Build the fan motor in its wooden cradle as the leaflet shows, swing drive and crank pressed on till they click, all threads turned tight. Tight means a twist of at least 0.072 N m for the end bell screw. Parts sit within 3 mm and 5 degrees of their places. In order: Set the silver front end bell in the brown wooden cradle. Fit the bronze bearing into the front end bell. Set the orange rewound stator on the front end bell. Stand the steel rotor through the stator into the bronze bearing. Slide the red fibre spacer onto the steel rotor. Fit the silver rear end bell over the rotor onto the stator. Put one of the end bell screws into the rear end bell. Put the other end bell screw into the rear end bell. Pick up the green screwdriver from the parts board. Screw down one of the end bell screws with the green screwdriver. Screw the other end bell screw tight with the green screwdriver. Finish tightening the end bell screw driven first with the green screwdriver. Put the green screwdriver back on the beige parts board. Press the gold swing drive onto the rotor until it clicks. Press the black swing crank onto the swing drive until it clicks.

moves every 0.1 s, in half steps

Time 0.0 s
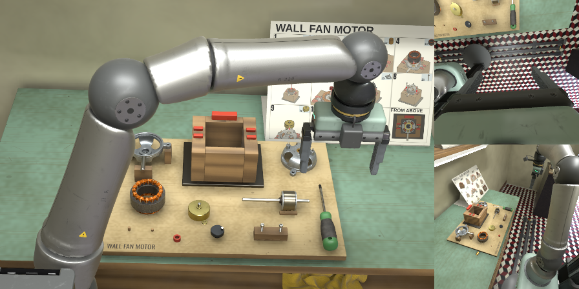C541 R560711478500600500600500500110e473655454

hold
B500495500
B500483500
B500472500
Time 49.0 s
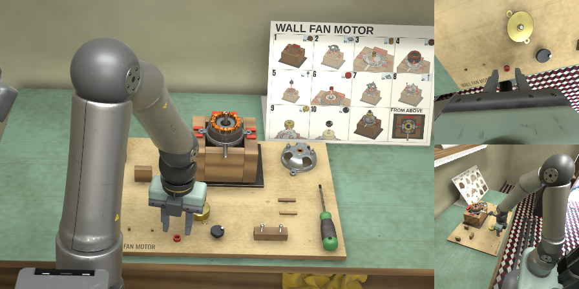C541 R490787510499600500598501483036e465654465

R500528497
R499530498
R499520498
R500512500
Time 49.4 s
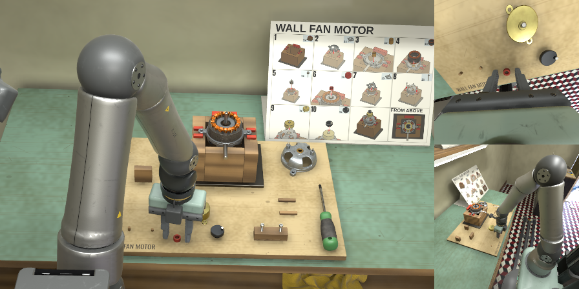C541 R490792510499600500598501483036e467656470

hold
R500502500
R500500500500500500464
hold
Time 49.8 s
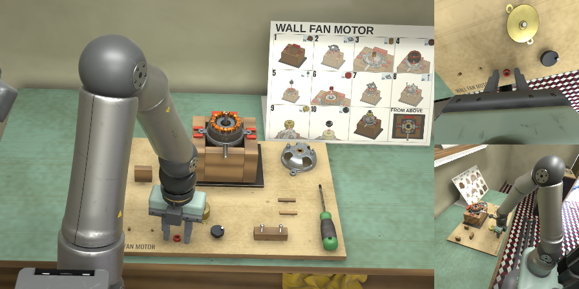C541 R490793510499600500598501483018e467656471

hold
hold
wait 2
R501476502
R504450507
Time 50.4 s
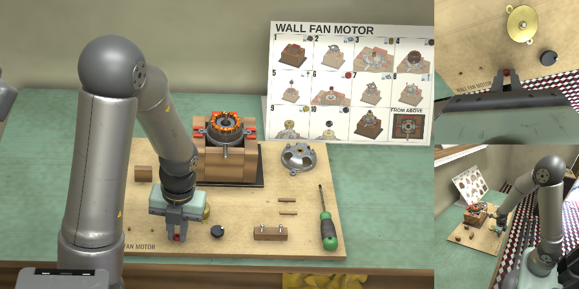C541 R491791510499600500598501482015e467655469

R513440531500496500500
R526440559500494500500
R532440575500494500500
R534444578500494500500
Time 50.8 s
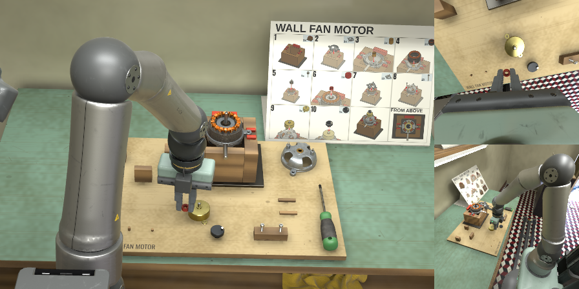C541 R495779519499600500599501485015e465654466

R534446581500494500500
R534446581500494500500
R533446579500494500500
R534446581500492500500
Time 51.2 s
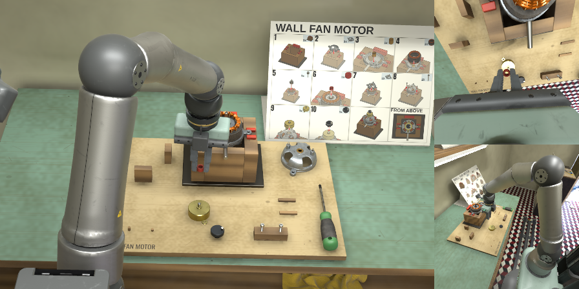C541 R503765539499600499600501491015e468657473

R534446581502492499500
R534446578502494499500
R534446578500494500500
R532448578500494500500
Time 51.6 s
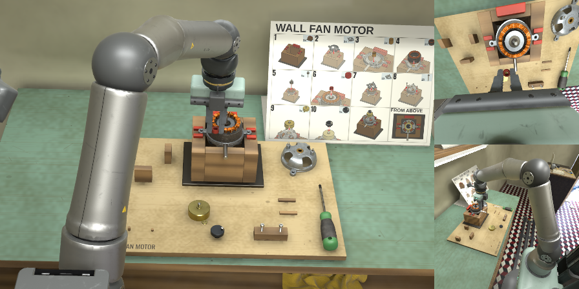C541 R511753556499600499600501496015e471662482

R528458568500494500500
R523472552
R514494532503498500500
R506512516
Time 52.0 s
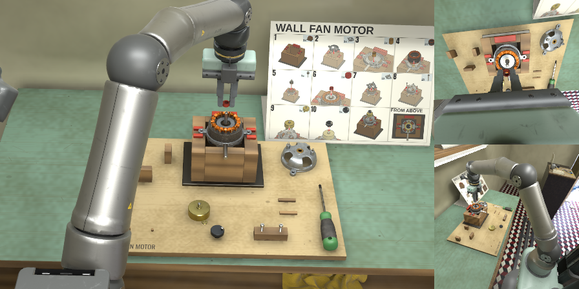C541 R515747568499600499600501499015e475668490

R502516506
R501512502
R500506500
hold
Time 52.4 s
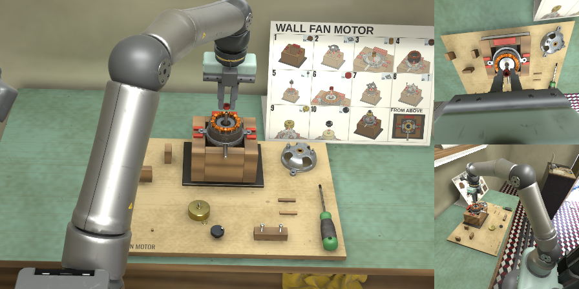C541 R516750569499600500600501499015e475669491

hold
hold
R503504500
R503510500
R500520500
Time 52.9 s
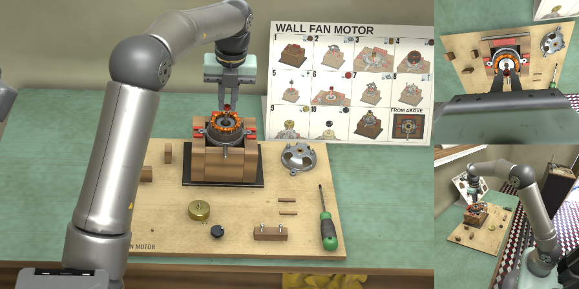C541 R516750569499600500600501499015e476669492

R500526500
R500528500
R500528500
R500524500
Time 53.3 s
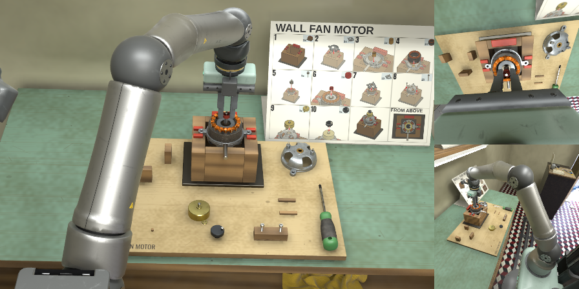C541 R516757569499600500600501499015e476670493

R500520500
R500514500
R500510500
hold
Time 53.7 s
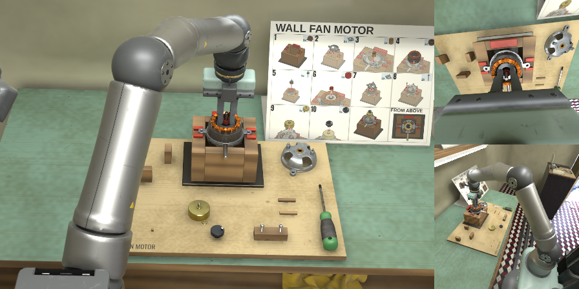C541 R516760569499600500600501499015e476671494

R500502500
hold
hold
R500502500498500501510
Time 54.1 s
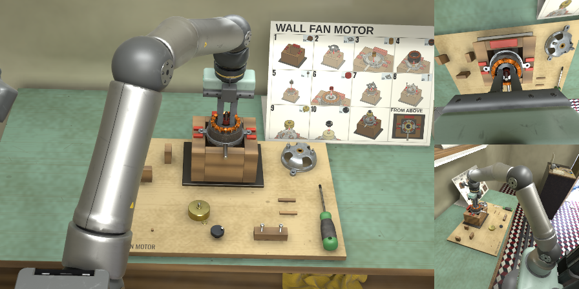C541 R516760569499600500600501499015e476671494

R500502500498500501507
hold
hold
hold
hold
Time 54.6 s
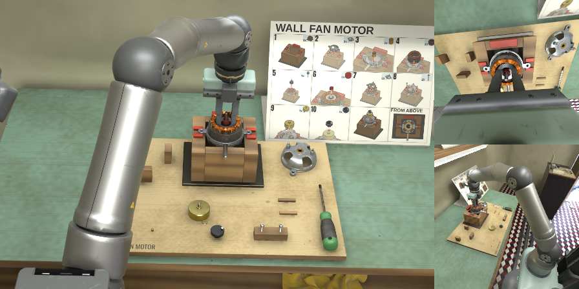C541 R516760569499600499600501499022e477672494

R500474500
R504448502500500500540
R521434503502504499540
R542438506499510498540
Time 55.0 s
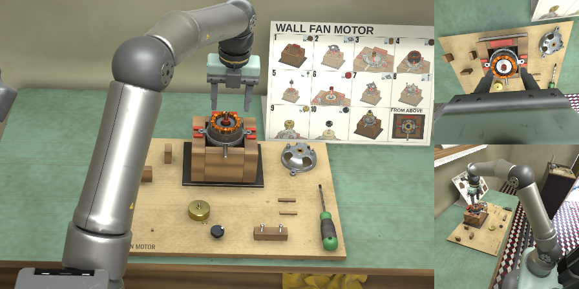C541 R519749570499600500600501497073e477670492

R571462510499516498540
R593496514500520500533
R598528514500520500500
R591548515500520500500
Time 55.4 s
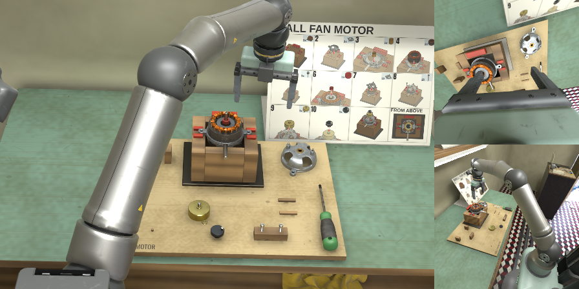C541 R536748572499600499599500485106e486679498

R583560514500518500500
R580570511502518499500
R573576512502516499500
R564580511502514499500
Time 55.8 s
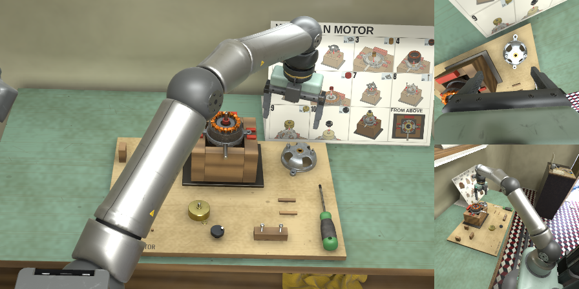C541 R556766575499600499595500470106e498694505

R549572508502510499500
R535558504500508500500
R518538503
R507524502
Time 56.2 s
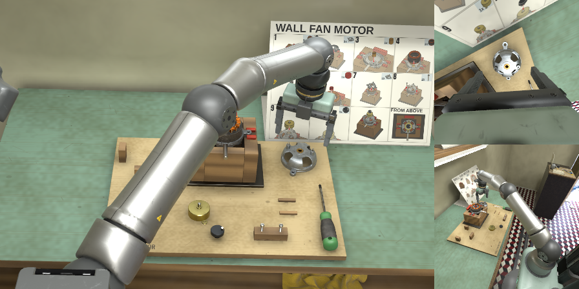C541 R562777576499600499594501465106e504705508

R501508502502500499500
hold
R500500500
hold
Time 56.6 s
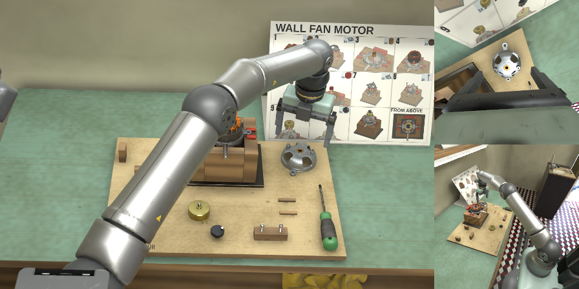C541 R562778576500600500594500465106e504705508

R499504498
R499526496
R499548496500498500500
R500556497
